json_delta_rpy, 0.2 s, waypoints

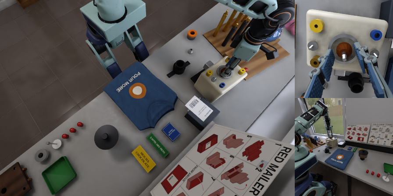R 621 190 185, 1 -1 -100, 27 -96 1, 46. Base. Camera 651 -308 759, -29 22 -93, 68 73 -4

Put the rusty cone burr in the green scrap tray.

{"arm": {"position": {"x": 0.0, "y": 0.0, "z": -2.0}, "rotation": {"roll": 0.0, "pitch": 0.4, "yaw": -0.3}}, "base": {"forward": 0.4, "left": -0.3, "turn_left": 0.0}}
